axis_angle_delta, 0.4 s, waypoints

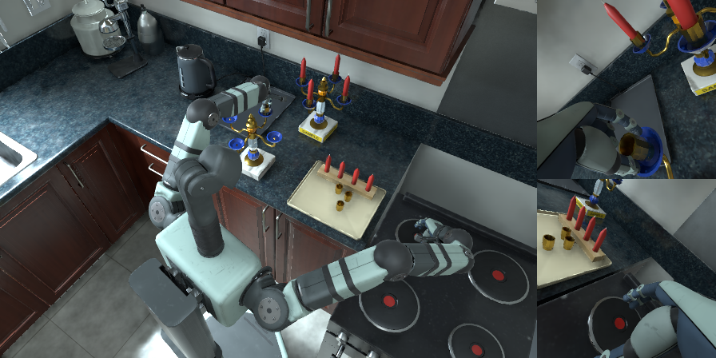R 580 -366 150, -12 23 -97, 90 44 0, 74, tips 12 -4 104, 20 83 105, 5 83 105, -8 34 55. L 633 348 243, -1 1 -100, -77 -63 0, 8, tips -1 -23 105, 26 -52 105, 5 -37 59, -8 -35 52. Base. Camera -175 -429 1212, 45 43 -78, 68 -74 -1

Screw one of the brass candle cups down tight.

right position: 0.0 0.1 0.0; gripper: 7.4; thumb: 0.0 -0.1 0.0; index: 0.0 -0.1 0.0; middle: 0.0 0.0 0.0; ring: 0.0 0.0 0.0
left position: 0.0 0.1 0.0; rotation: -0.73 -0.40 -0.55 0.1; gripper: 2.1; thumb: 1.1 0.8 0.0; index: -0.9 -0.9 0.0; middle: 0.0 0.0 -0.1; ring: 0.0 0.0 -0.1
base: 0.0 0.0 0.0
